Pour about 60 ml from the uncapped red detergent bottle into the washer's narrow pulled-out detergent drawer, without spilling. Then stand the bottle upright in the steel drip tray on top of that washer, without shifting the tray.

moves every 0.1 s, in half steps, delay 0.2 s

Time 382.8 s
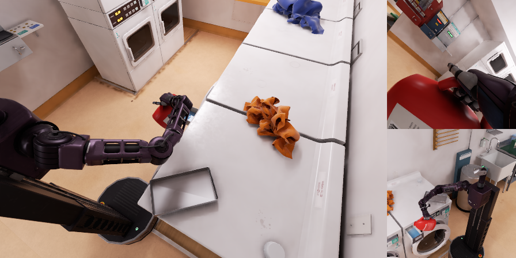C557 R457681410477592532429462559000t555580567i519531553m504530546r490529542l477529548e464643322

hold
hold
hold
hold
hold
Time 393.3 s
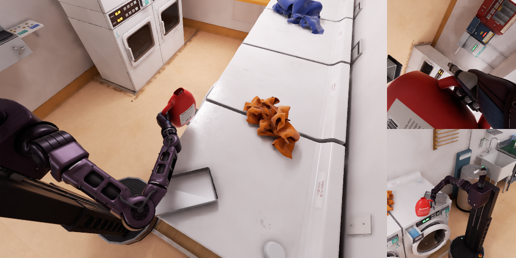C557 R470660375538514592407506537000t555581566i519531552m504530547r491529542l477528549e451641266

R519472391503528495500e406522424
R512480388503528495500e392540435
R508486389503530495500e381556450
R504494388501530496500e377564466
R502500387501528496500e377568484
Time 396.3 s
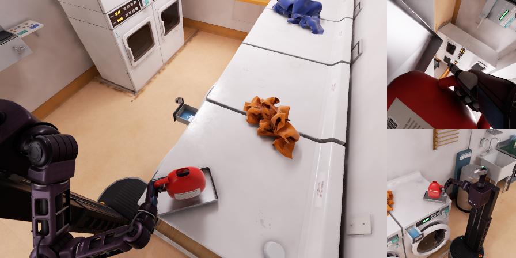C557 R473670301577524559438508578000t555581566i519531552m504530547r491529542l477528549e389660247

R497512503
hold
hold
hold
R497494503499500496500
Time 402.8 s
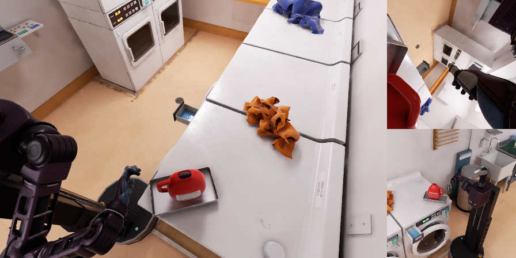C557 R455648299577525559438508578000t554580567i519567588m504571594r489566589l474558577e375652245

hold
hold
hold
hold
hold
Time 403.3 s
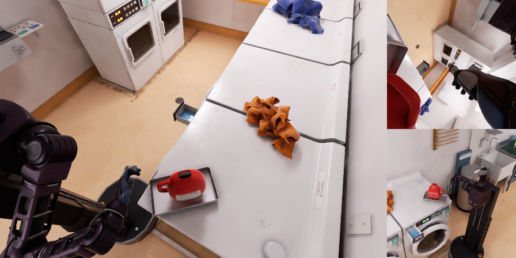C557 R455648299577525559438508578000t554580567i519567588m504571594r489566589l474558577e375652245

done
